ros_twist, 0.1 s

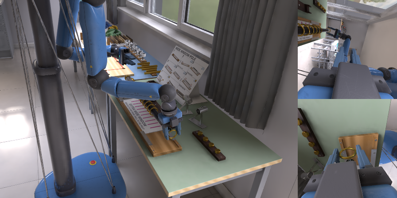R 362 -429 101, 21 2 -98, -98 0 -21, 50. L 333 44 294, 20 -98 0, 0 0 100, 22. Base. Camera -132 -1263 781, 36 81 -46, 92 -38 4

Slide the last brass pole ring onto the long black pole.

right_twist: {linear: {x: -0.002, y: 0.041, z: -0.002}, angular: {x: 0.00, y: 0.00, z: 0.00}}
right_gripper: {position: 0.044}
left_twist: {linear: {x: 0.000, y: 0.000, z: 0.000}, angular: {x: 0.00, y: 0.00, z: 0.00}}
left_gripper: {position: 0.022}
cmd_vel: {linear: {x: 0.000, y: 0.000}, angular: {z: 0.00}}
